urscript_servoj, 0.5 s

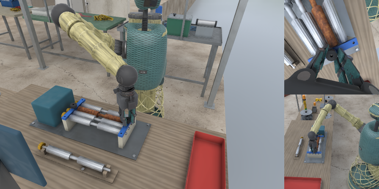R joints 132 23 49 95 -51 -70 22, 764 -68 114, 0 0 -100, -48 88 0, 29. Torso joints 453. Base. Camera 1387 -12 703, -81 1 -58, -1 100 4
servoj([2.3081, 0.4087, 0.8536, 1.6568, -0.8927, -1.2278, 0.3767])
rq_move(188)
set_torso([0.453])
set_base([0.000, 0.000, 0.0000])

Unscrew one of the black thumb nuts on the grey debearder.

servoj([2.1946, 0.4832, 1.0289, 1.6578, -1.0338, -1.3394, -0.6215])
rq_move(255)
set_base([0.000, 0.000, 0.0002])
